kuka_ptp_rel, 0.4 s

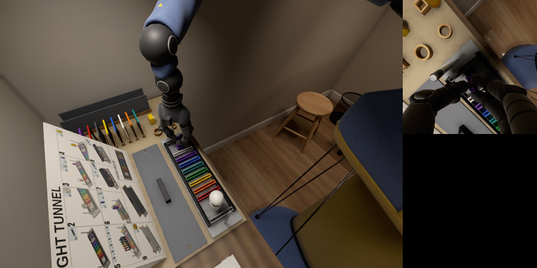R joints 97 59 -120 123 -68 -10 -6, 581 -356 88, 1 0 -100, -92 39 -1, 4, tips 0 -14 176, 15 12 178, -15 12 178. Torso joints 835. Base. Camera 549 94 663, -9 -62 -78, -99 13 1

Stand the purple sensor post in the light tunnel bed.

PTP_REL {A1 -0.44, A2 -1.35, A3 -0.15, A4 -1.06, A5 -0.89, A6 1.01, A7 0.50}
GRIP(0.0)
